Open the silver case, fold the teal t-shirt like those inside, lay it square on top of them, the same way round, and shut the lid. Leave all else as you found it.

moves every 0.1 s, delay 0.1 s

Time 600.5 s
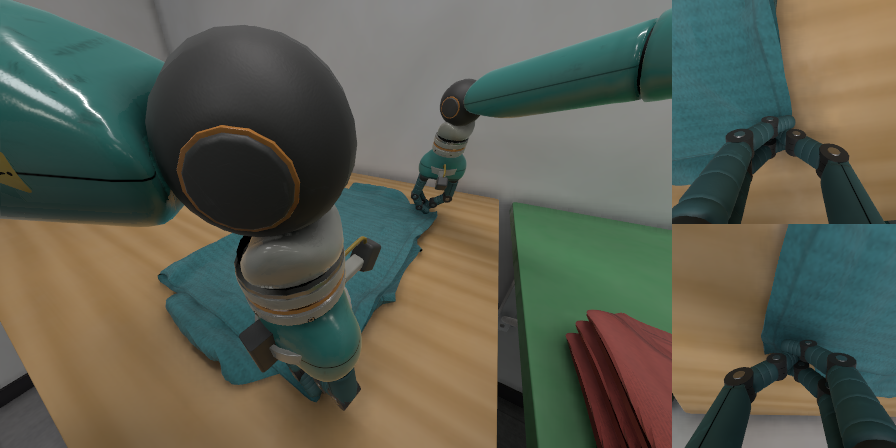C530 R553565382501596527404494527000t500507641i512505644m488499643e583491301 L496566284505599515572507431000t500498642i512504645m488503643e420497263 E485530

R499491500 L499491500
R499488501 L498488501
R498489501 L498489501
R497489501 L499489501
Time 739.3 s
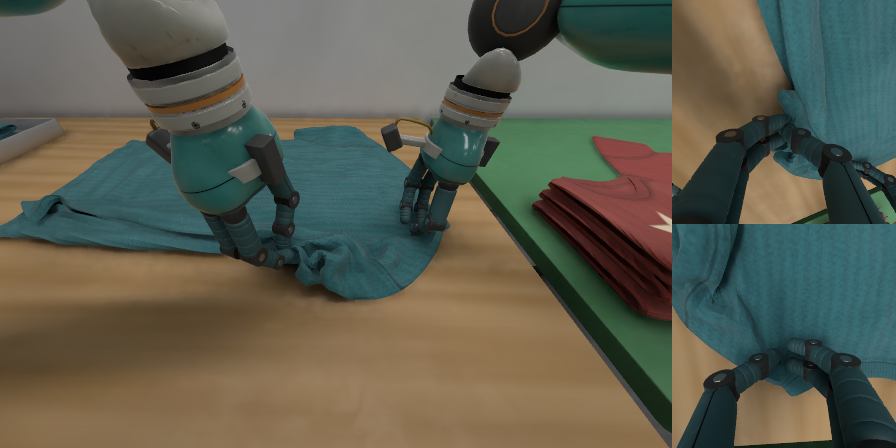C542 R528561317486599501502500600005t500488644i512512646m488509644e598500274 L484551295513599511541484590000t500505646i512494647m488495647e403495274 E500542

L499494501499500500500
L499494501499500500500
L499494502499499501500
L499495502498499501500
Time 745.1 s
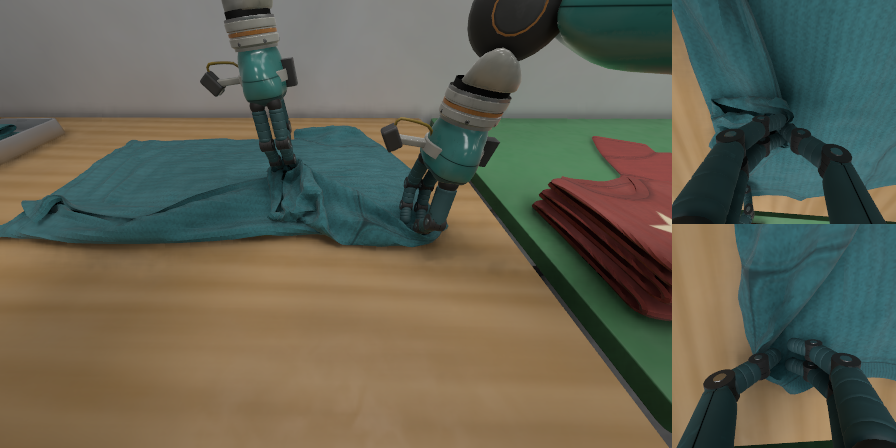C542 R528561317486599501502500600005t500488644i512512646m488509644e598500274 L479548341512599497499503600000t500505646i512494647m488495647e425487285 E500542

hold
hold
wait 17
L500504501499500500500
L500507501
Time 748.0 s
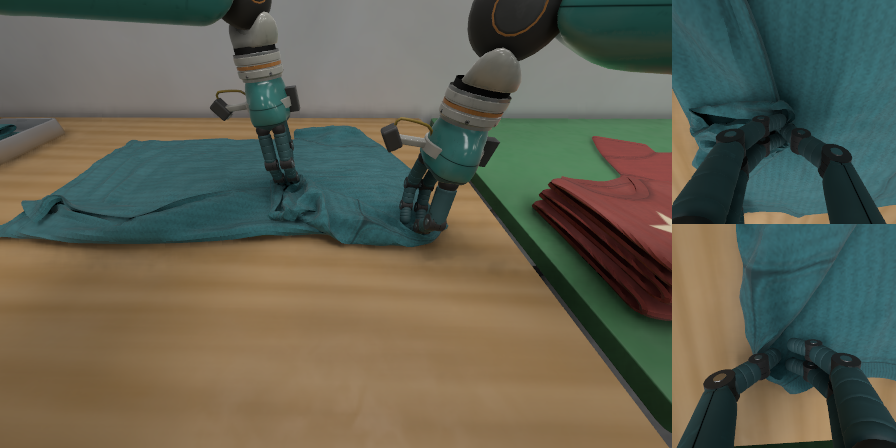C542 R528561317486599501502500600005t500488644i512512646m488509644e598500274 L479557342512599496499504600000t500505646i512494647m488495647e428491284 E500542

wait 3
L500500500t500472481i500520488m500522487
Lt500490492i500505495m500506495
Lt500513498i500487499m500487499
Lt500521500i500481501m500480500
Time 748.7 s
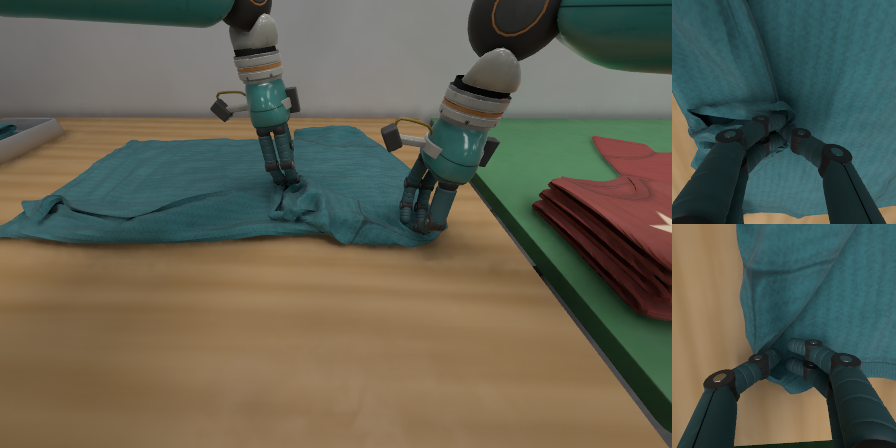C542 R528561317486599501502500600005t500488644i512512646m488509644e598500274 L479557342512599496499504600000t500507644i512492645m488493645e428491284 E500542

Lt500523501i500479502m500478501
Lt500513501i500488501m500487501
Lt500504500i500496500m500496500
hold
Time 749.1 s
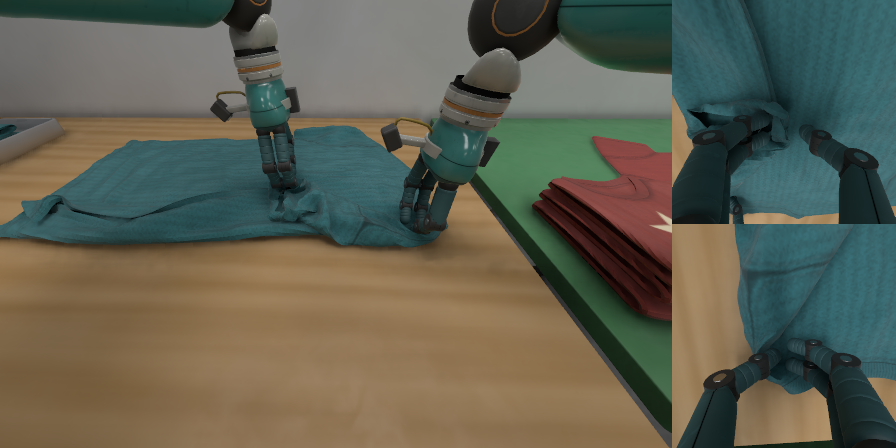C542 R528561317486599501502500600005t500488644i512512646m488509644e598500274 L479557342512599496498504600035t500526645i512475647m488475646e428491284 E500542

Lt500499500i500501500
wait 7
L500499500
L500498500
L500497501
L500497501
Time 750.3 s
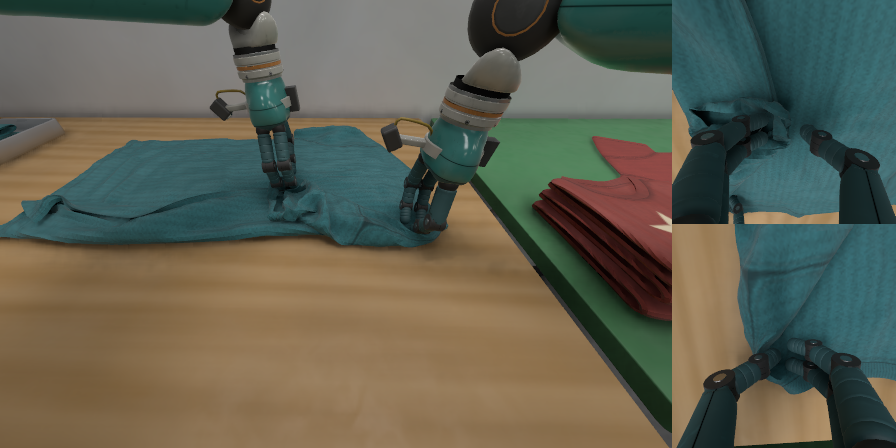C542 R528561317486599501502500600005t500488644i512512646m488509644e598500274 L479556342512599496499504600035t500526645i512475647m488475646e428491284 E500542

L500498500
L500499500
hold
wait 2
R500499499 L500493500
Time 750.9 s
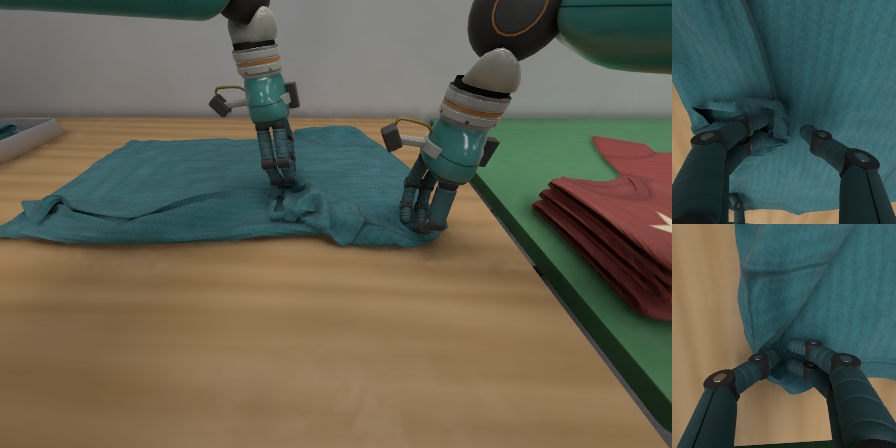C542 R528561317486599501502500600005t500488644i512512646m488509644e598500274 L479555342512599496498504600035t500526645i512475647m488475646e428490284 E500542

R500493499 L500485500
R500486500500500500500 L499480500
R500481500 L498478499500501500500
R500479499t500498500i500502500m500502500 L497477498
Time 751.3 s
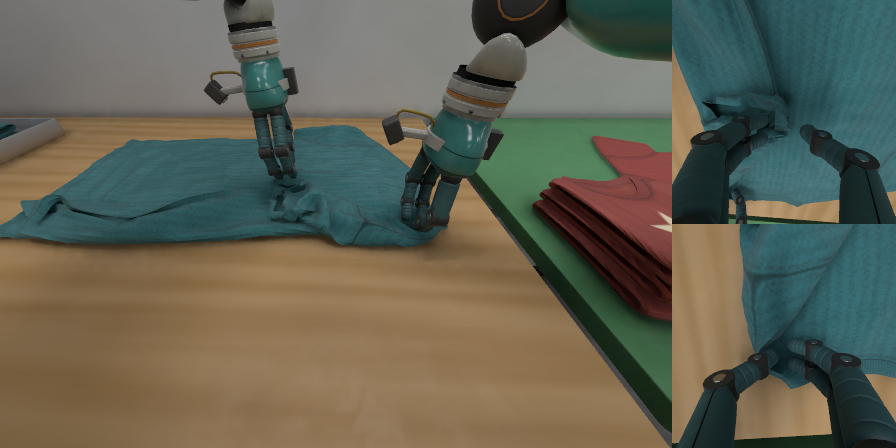C542 R528555316486599501502500600008t500487645i512512646m488512646e598498275 L479547342512599497499504600035t500526645i512475647m488475646e425487285 E500542

R500478500 L496478497501500501500
R500477500500500497500 L492479496501500503500
R500477498500500495500 L489480495501500504500
R500477497499500495500 L485481493501500504500
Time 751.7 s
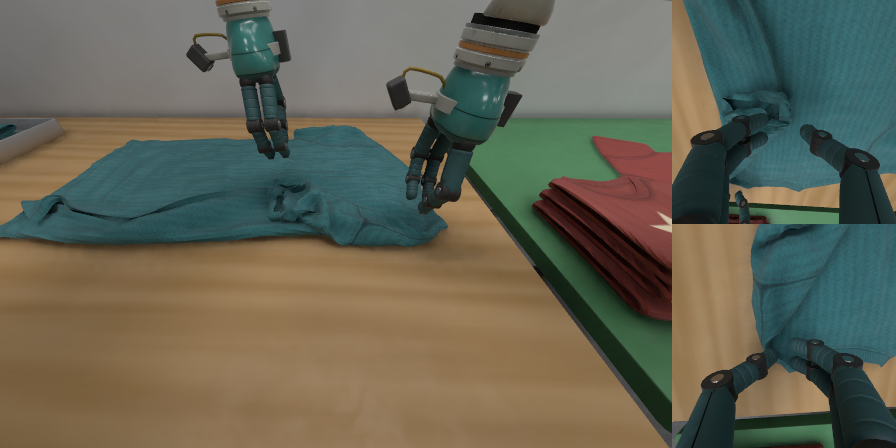C542 R528546316489599501502499600011t500485645i512514646m488514646e598493277 L476538340509600498499502600035t500526645i512475647m488475646e421482285 E500542

R500477496499500495500 L481483491500500504500
R500479495499500495500 L479484491500500504500
R501481495499500495500 L479487491501500504500
R501484495500500495500 L481490492501500503500
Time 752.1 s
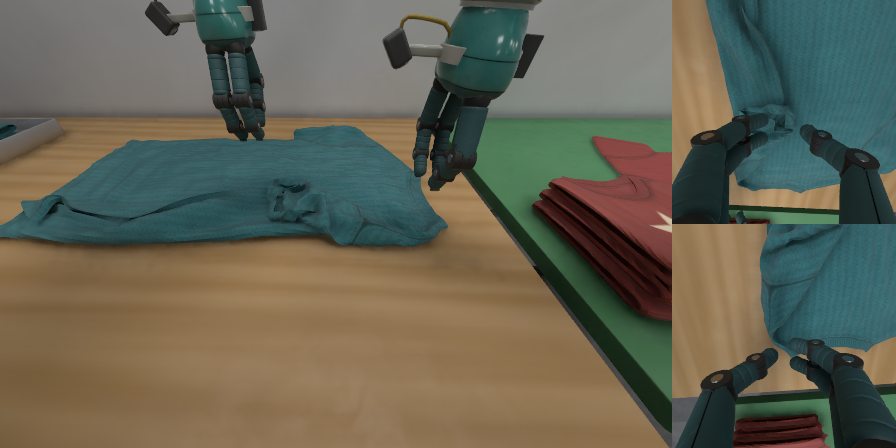C542 R529537314496600500502500600012t500485645i512514646m488514646e596487280 L468532337503600499499501600035t500526645i512475647m488475646e413478283 E500542

R501487496500500496500 L484493493500500502500
R500493497 L490496496
R500498499
hold
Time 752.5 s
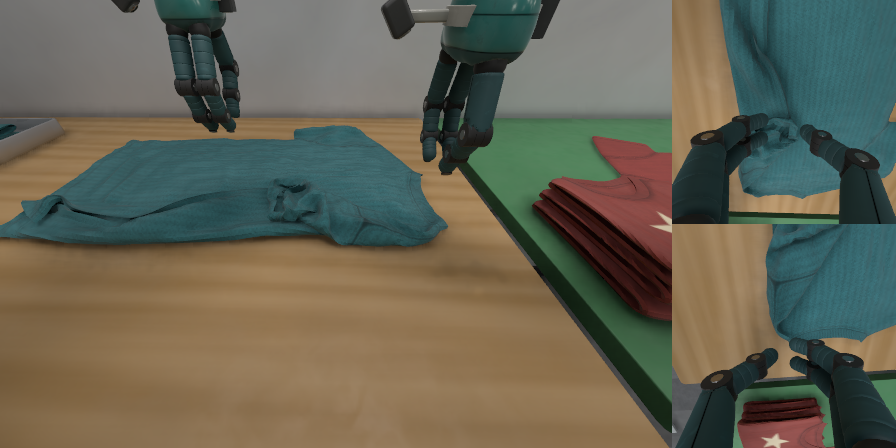C542 R529533313500600500502500600012t500485645i512514646m488514646e595485281 L462529334501600500499500600035t500526645i512475647m488475646e409476282 E500542

L501501500
hold
hold
B501502502
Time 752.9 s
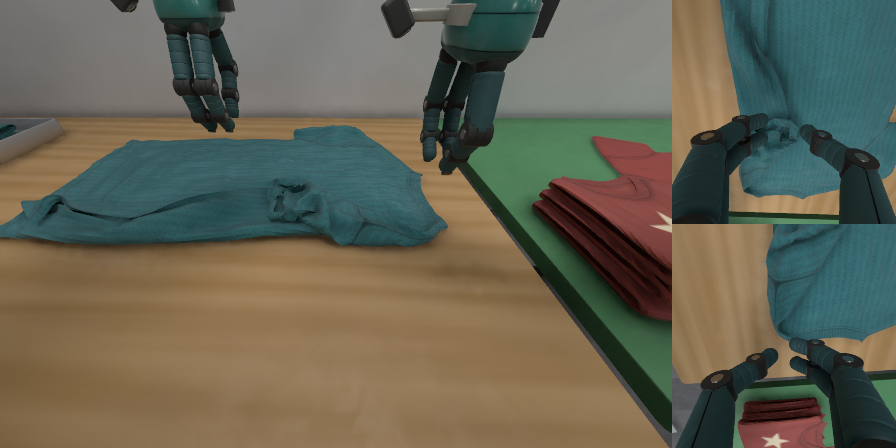C542 R529533313500600500502500600012t500485645i512514646m488514646e595485281 L462529334501600500499500600035t500526645i512475647m488475646e409477282 E500542

B502507506
B504513513
B507520519
B509527525
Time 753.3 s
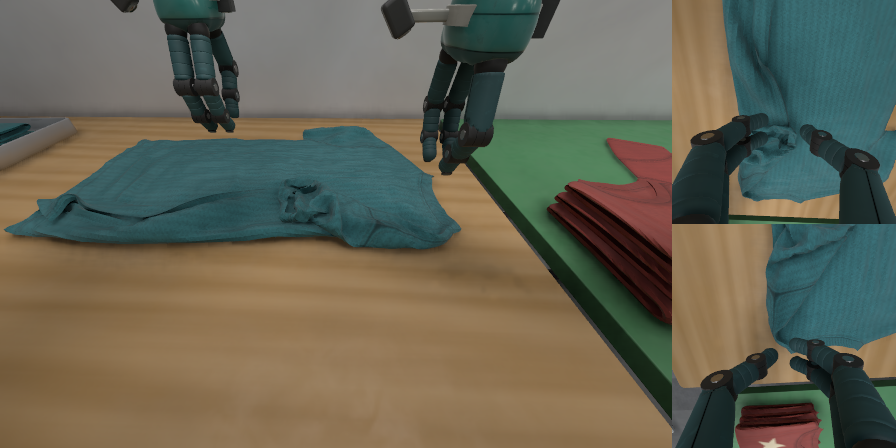C542 R529533313500600500502500600012t500485645i512514646m488514646e597485279 L462529334500600500499500600035t500526645i512475647m488475646e411477282 E500542

B510531529
B510533531
B511534532
B511533531
